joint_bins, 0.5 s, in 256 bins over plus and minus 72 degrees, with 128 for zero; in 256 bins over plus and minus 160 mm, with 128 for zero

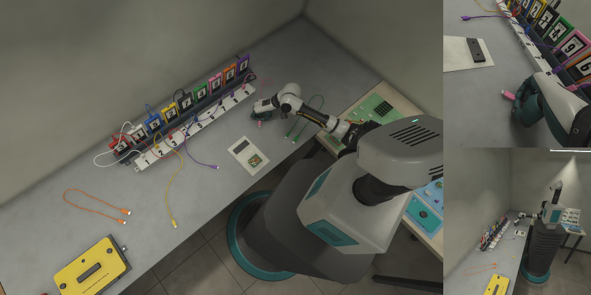R joints -8 33 111 50 -66 -16, 391 -294 1, -6 12 -99, 89 46 0, 0, tips 17 38 106, 19 52 107, 7 44 66, -10 40 59, -21 40 54. Torso joints 423. Base. Camera 180 305 1143, 22 -31 -93, -80 -60 1

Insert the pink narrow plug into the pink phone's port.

130 138 131 136 127 134 0 126 120 135 126 134 135 128 129 126 127 129 126 128 128 126 128 128 128 128
